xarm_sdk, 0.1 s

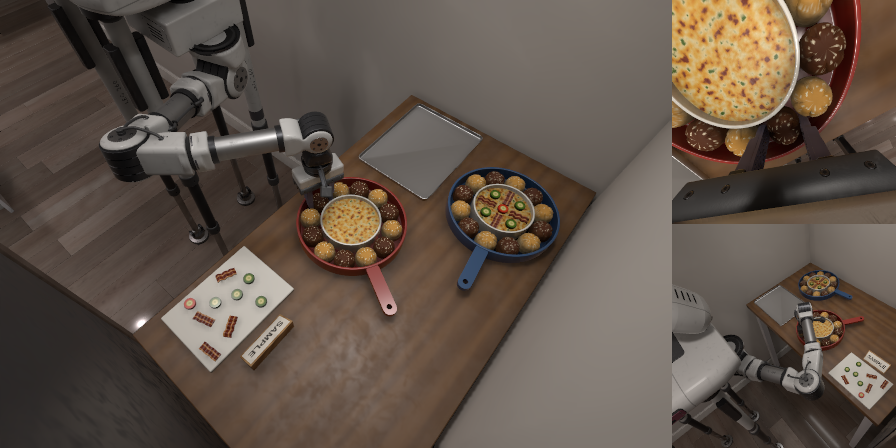R 615 -49 39, 1 -1 -100, -36 -93 0, 43. Camera 1032 -456 830, -36 40 -84, 75 66 0
arm.set_servo_cartesian([615.4, -48.6, 39.3, 179.8, -0.6, -20.9])
arm.set_gripper_position(332)

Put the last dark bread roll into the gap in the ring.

arm.set_servo_cartesian([615.4, -48.9, 37.6, 179.8, -0.6, -23.0])
arm.set_gripper_position(401)
